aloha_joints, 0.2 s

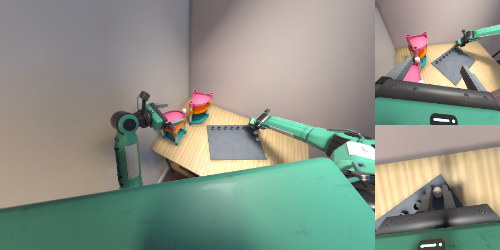R joints 36 59 -71 69 -137 39 67, 582 -598 844, 37 -25 -89, -56 -83 1, 23. L joints 8 -5 -14 131 38 -87 151, 493 -1 1215, 46 -77 -44, -86 -51 0, 110. Torso joints 871. Base. Camera 125 -13 1650, 55 -8 -83, -15 -99 0
[0.136, -0.081, -0.241, 2.285, 0.664, -1.511, 2.632, 1.00, 0.630, 1.024, -1.245, 1.207, -2.392, 0.681, 1.162, 0.21, 0.871, 0.000, 0.000, 0.000]

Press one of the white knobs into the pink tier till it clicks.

[0.135, -0.081, -0.241, 2.285, 0.664, -1.511, 2.632, 1.00, 0.638, 1.056, -1.236, 1.259, -2.385, 0.712, 1.164, 0.00, 0.871, 0.000, 0.000, 0.000]
